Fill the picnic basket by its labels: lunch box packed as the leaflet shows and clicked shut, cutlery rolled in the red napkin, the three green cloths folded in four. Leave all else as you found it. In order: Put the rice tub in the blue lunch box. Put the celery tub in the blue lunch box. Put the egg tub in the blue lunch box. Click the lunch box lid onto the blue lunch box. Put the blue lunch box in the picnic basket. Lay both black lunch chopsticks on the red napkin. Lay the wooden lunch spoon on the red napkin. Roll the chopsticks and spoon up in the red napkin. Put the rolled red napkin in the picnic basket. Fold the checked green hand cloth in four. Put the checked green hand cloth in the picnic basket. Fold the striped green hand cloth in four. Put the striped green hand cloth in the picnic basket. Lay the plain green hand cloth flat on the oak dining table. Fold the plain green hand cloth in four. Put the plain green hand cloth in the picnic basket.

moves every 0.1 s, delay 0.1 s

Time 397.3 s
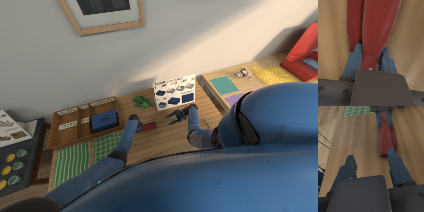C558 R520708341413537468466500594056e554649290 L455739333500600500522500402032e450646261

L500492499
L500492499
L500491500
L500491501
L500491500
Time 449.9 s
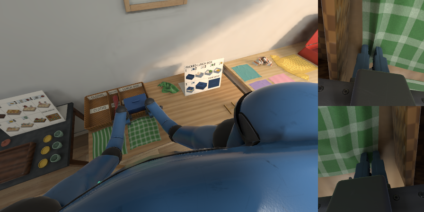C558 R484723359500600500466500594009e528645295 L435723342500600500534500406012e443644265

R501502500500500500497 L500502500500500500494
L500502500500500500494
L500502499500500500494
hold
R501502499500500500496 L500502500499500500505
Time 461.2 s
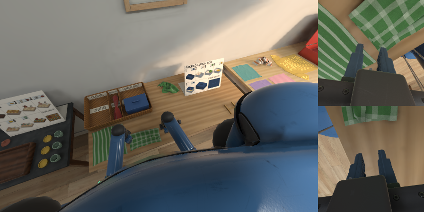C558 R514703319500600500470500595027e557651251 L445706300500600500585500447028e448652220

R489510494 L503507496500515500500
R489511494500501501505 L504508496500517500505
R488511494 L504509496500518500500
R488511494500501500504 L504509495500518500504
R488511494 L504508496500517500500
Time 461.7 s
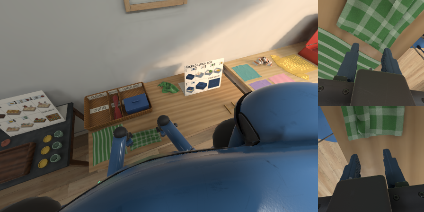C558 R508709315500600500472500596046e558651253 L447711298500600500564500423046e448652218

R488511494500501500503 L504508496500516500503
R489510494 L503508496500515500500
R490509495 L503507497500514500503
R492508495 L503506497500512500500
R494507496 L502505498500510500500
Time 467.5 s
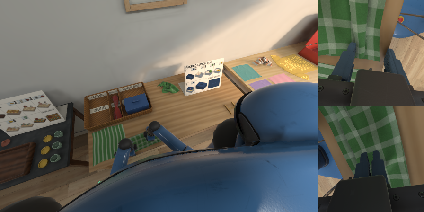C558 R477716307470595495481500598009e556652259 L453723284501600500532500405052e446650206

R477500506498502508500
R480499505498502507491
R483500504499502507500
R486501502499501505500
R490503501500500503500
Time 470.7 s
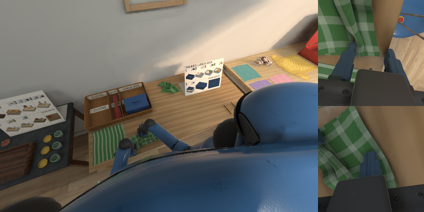C558 R460722315455589493485500599000e545652268 L453723284501600500532500405052e446650206

L501499500500500500497
L502499499
L503499499500500500495
L503499499
L503499498500500500497
L503500496500500500493
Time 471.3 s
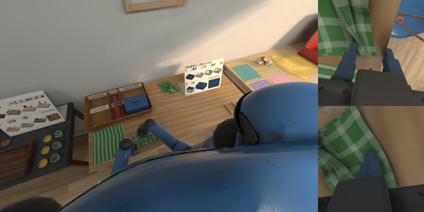C558 R460722315455589493485500599000e545652268 L454722284501600500532500405044e445650205

L502500495
L502500495500500500497
L503500495
L503500495500500500497
L502500495
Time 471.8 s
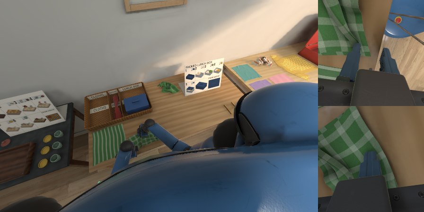C558 R460722315455589493485500599000e545652268 L456722281500600500532500405034e444649203

L502500495
hold
L501499499
hold
hold
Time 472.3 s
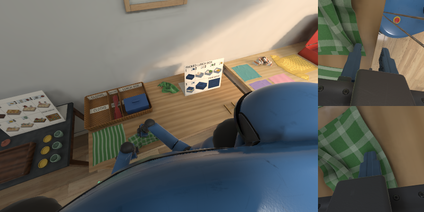C558 R460722315455589493485500599000e545652268 L456722279500600500532500405034e443649201

hold
R501494500 L500494500
R503487500 L500488500
R504485501 L500487501
R506488500500500500510 L499489502
R509490501500499497507 L499491504
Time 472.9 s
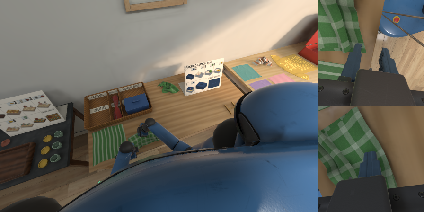C558 R461718315455589493485500599000e547653266 L456718279500600500532500405034e443649201

R513493501501498494509 L499493506500499500497
R517495501502497492500 L498494508500498500497
R521497499502497490507 L497495510500497500500
R523497499503496488500 L496495511500497500500
R525496500503495488514 L496494511500497500500
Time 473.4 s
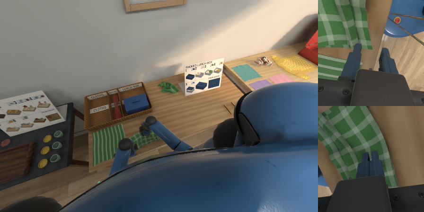C558 R471714315469595494480499598013e549653265 L455714283501600500535500406031e445650205

R526495500503495488500 L497494512500497501500
R526495501503496487505 L497495512500497501500
R524496501502496488500 L497495512500497500500
R522496500502496489503 L497495511500497500497
R520496500502496491500 L498495510500497500500
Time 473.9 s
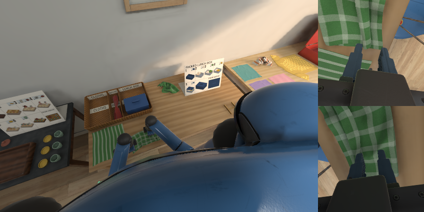C558 R483711315489599497472499596025e550653264 L453711289500600500540500408031e446651210

R517497500502497493500 L498496507500498500500
R510498500501499496500 L499498504
hold
hold
hold
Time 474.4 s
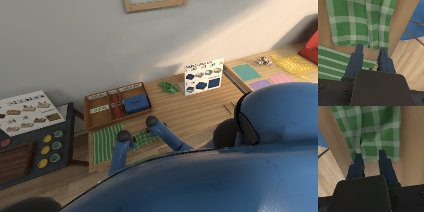C558 R491710315500600500468500595028e551652263 L452710293500600500543500410028e446651213

R503502497500502500503 L500502499500498500500
R506505495500505500505 L501505498500496500503
R508506493500507500500 L502507497500494500500
R510507491500508500507 L503508496500493500505
R511508491500509500500 L503509496500494500500
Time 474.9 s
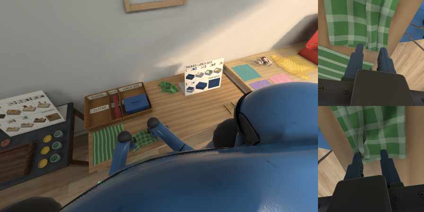C558 R494713312500600500478500597036e554652260 L453713292500600500551500414028e446651212

R510507492500509500500 L502509497500494500506
R509506493500508500500 L502507497500494500500
R507505494500506500500 L502506498500495500500
R504503496
hold
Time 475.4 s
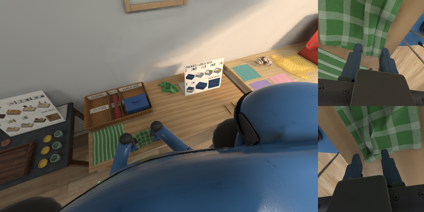C558 R498716309500600500490500599036e558652256 L454716290500600500558500419034e446651211

hold
L500500499
R500500500500501500500 L500500500
R500500500500505500500 L499500502
R501500499500509500500 L498501504
R501500499500512500500 L497501505
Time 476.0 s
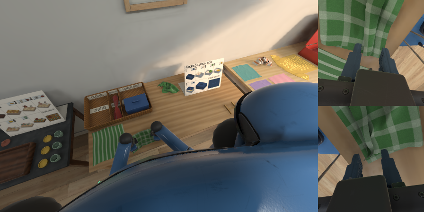C558 R498716309500600500495500600036e558652256 L454717291500600500558500419034e446651211

R500500499500515500497 L497501506499499499497
R500500499500517500500 L496501507
R501500498500518500500 L496501507
R501500498500519500500 L496501507
R501500498500520500496 L497501507500500500500
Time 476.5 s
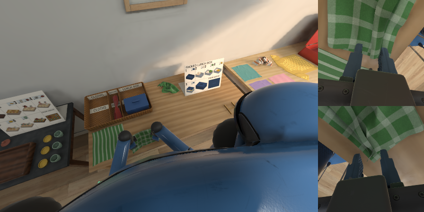C558 R499716308500600500526500596033e559651256 L452717294501600499559498419031e447652215

R501500498500520500500 L497501505499500500500
R501500498500520500500 L498501504
R501500498500520500500 L499502502
R501500499500519500496 L500503501
R500500499500517500500 L500504500
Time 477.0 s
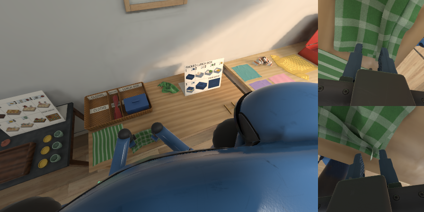C558 R499716307500600500564500577026e560651255 L451719297501600498559498419031e447652218

R500500499500515500500 L500505500
R501500498500513500500 L500506500
R501501499500510500500 L500505500
R500505500500506500500 L500505499
R500509500 L500505499
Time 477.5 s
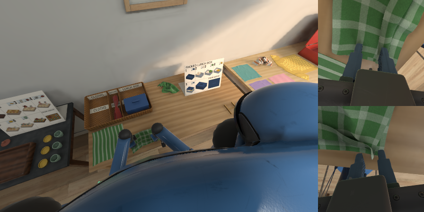C558 R500717307500600500579500561026e560651255 L451722297501600498559498419031e447652219

R500510499 L500505500
R500509500 L500503501
R500506500 L500501500
L500501499500500500497
hold
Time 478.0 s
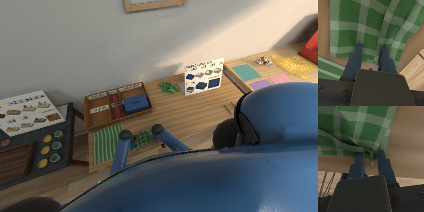C558 R500721306500600500579500561026e560651255 L451723297501600498559498419031e447652219

hold
hold
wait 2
R500500500500500500493 L499501501500500499508
R500500500500500500487 L498501502500500499513
L498501503
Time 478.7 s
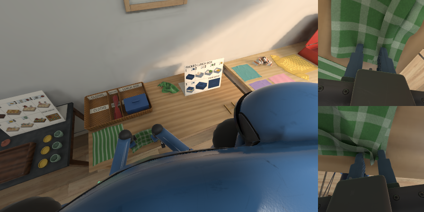C558 R500721307500600500579500561026e560651255 L450723297502600498559498419028e447652219

R500500500500500500483 L498501503500500500519
L498501503
R500499500500500500495 L498501503500500500506
L497501503
L497501503500500500506
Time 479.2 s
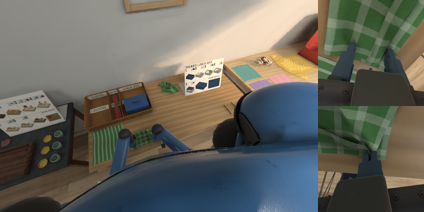C558 R500721306500600500579500561002e560651255 L449723299502600499559498419053e447652221

L498501503
L498501503499500500506
L498501503
L498501503500500500506
L498501502
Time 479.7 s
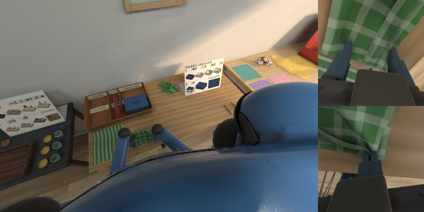C558 R500721306500600500579500561002e560651255 L448723300501600499559498419070e447652222

L498501502
hold
L499501501
hold
hold
hold
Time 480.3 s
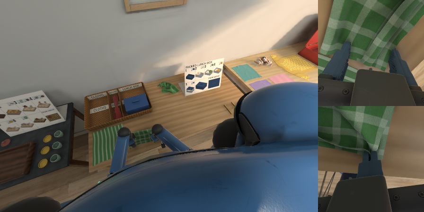C558 R500721306500600500579500561002e560651255 L448723301501600499558498419070e447652223

R500498502500495500500 L499496500500500500497
R500496503500490500500 L499491499
R500495503500487500500 L500489499
R500494503500484500500 L501489500501500500500
R501494503500482500500 L500489500
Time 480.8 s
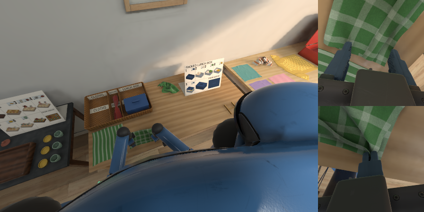C558 R500719307500600500568500573002e560651255 L448719301501600499558499419067e448652222

R501494503500482500500 L500491500501500501497
R501494503500483500500 L500493500
R501494503500483500500 L501495500500501500497
R500494503500485500500 L501495500500502500500
R500495503500488499500 L501495500500502500496
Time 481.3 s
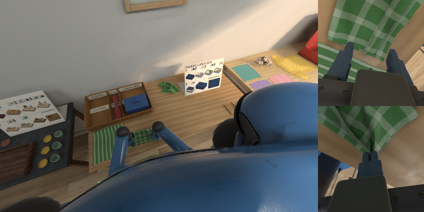C558 R500716309500600500540500592002e559651255 L448715301500600500558500418061e448652221

R501496503500490499500 L501496500
R501496504500491500500 L501496500500501500495
R501496505500489500500 L502495499500502500500
R501495506500487500500 L502495499500502500496
R501494507500485500500 L501495499500502500500
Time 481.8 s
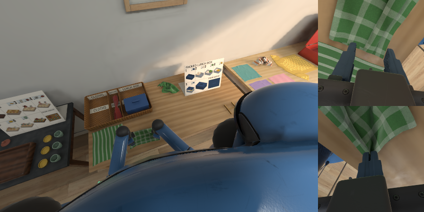C558 R501713312500600500517500598002e557652256 L449712300500600500555500416048e447652220

R501494508500484500500 L501495499500502500496
R501495508500484500500 L501495499
R501495507500484500500 L501495500500501500496
R501495506500485500500 L501495500500502500500
R502495506500486500500 L501496499
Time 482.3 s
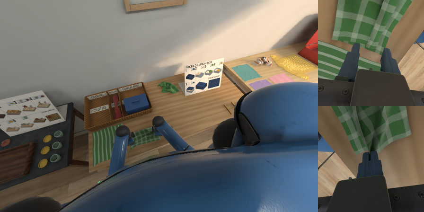C558 R501710316500600500487500599002e555652257 L449710300500600500552500415040e447652220

R501495506500488500500 L501497499500501500500
R500496505501491500500 L501497500
R500498503501495500500
L500499500500500500497
hold
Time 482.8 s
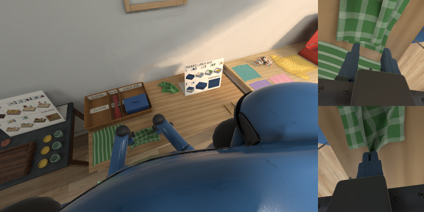C558 R501709318500600500473500596002e554652258 L450708300500600500551500414040e447652220

hold
hold
hold
R500496501
R500492502
R499489502
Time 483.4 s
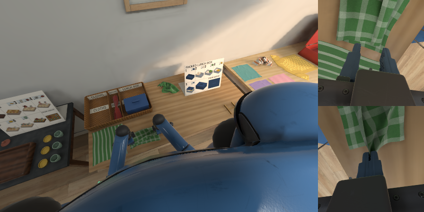C558 R501708319500600500473499596002e554652258 L450708300500600500551500414037e447652220

R499488503
R499487503
R499487503
R499489502
R499492502
